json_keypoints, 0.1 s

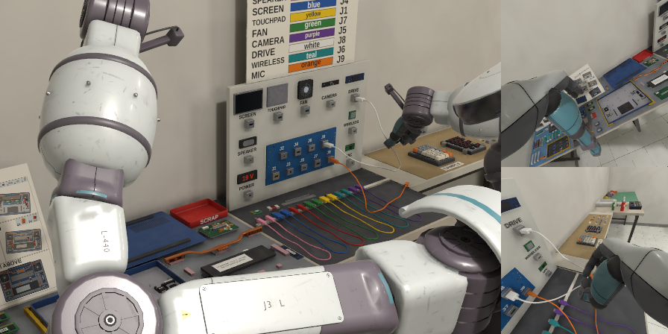R 860 -599 168, 57 8 -82, 8 -100 -3, 0, tips 24 43 133, 28 69 135, 8 54 92. L 609 461 482, 0 0 -100, -100 0 0, 119, tips 21 14 152, 30 -130 154, 6 -130 154. Base. Camera -397 959 887, 72 -58 -38, -63 -78 1
{"right": {"points": [792.6, -607.7, 266.6, 859.7, -588.7, 168.5, 861.3, -608.7, 167.8], "thumb": [24.4, 43.2, 133.3], "index": [27.7, 69.0, 135.4], "middle": [8.1, 54.2, 92.4]}, "left": {"points": [608.6, 460.7, 601.9, 539.1, 460.6, 481.9, 678.1, 460.6, 481.9], "thumb": [21.5, 13.7, 151.9], "index": [29.9, -129.7, 153.6], "middle": [5.8, -130.2, 154.5]}, "base": [0.0, 0.0, 0.000]}

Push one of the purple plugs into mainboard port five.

{"right": {"points": [785.1, -597.9, 220.7, 850.1, -572.7, 122.5, 853.4, -592.8, 121.7], "thumb": [24.4, 47.2, 133.3], "index": [27.6, 65.6, 135.4], "middle": [8.1, 54.2, 92.6]}, "left": {"points": [608.8, 460.6, 602.2, 539.4, 460.7, 482.1, 678.4, 460.7, 482.2]}, "base": [0.1, 0.0, 0.000]}
